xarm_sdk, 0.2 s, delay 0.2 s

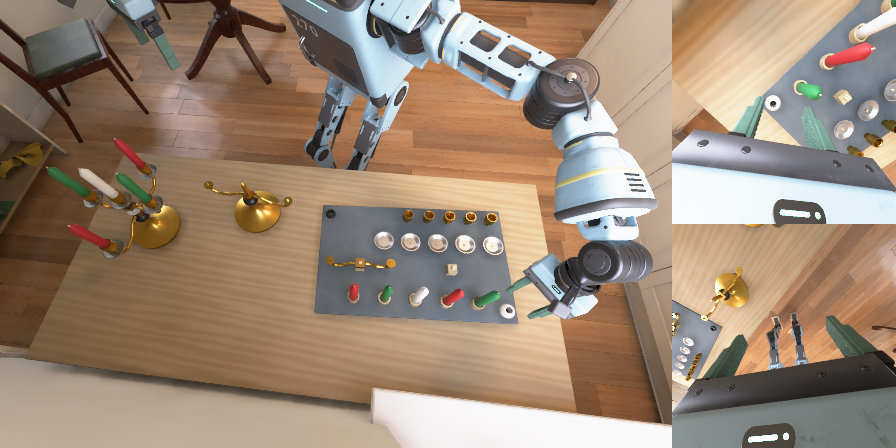R 489 -93 404, 0 0 -100, 0 -100 0, 110. L 294 806 142, 24 -8 -97, -25 -97 1, 54. Base. Camera 659 614 837, -29 -31 -91, -69 72 -3
right.set_servo_cartesian([489.4, -92.8, 404.4, -179.9, -0.1, 0.0])
right.set_gripper_position(850)
left.set_servo_cartesian([293.5, 806.0, 142.1, 179.1, -14.8, -14.0])
left.set_gripper_position(415)
base.move(0.0, 0.0, 0.0)

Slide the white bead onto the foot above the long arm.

right.set_servo_cartesian([489.5, -93.0, 404.3, -179.9, -0.1, 0.0])
left.set_servo_cartesian([292.0, 812.3, 68.0, 179.4, -14.6, -9.7])
base.move(0.1, 0.0, 0.0)
